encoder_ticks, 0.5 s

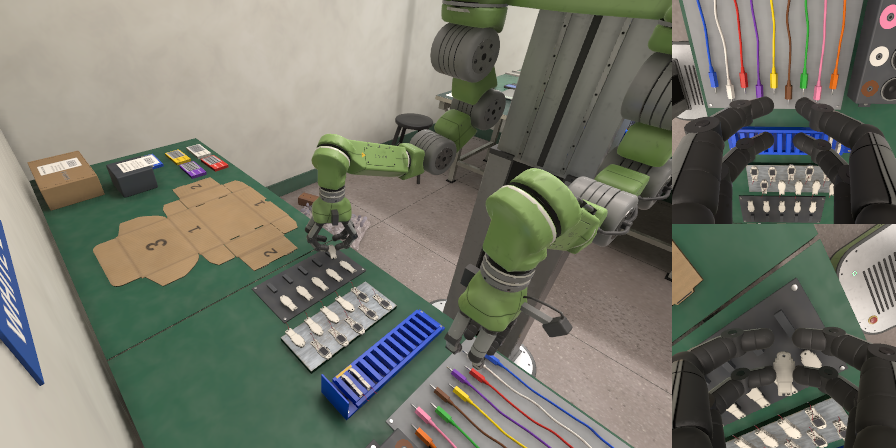R joints 10 -35 78 65 128 137 -31, 423 -258 48, 0 0 -100, -85 52 0, 13, tips 19 -15 131, 18 14 130, -18 15 131, -18 -15 131. L joints -3 -11 85 44 105 165 -72, 505 172 163, 0 0 -100, 100 0 0, 18, tips 18 17 147, 18 -17 146, -18 -17 146, -18 17 146. Torso joints 672. Base. Camera 897 277 636, -55 -60 -59, -75 66 2
2160,1651,2930,2789,3502,3610,1700,13,19,-15,131,18,14,130,-18,15,131,-18,-15,131,2010,1918,3019,2554,3242,3926,1228,18,18,17,147,18,-17,146,-18,-17,146,-18,17,146,672,0,0,2048

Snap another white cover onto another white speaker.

2057,1729,2837,2874,3391,3755,2322,13,19,-14,130,18,15,130,-18,14,130,-18,-13,130,2010,1917,3020,2554,3242,3926,1228,18,18,17,147,18,-17,147,-18,-17,147,-18,17,147,672,0,0,2048
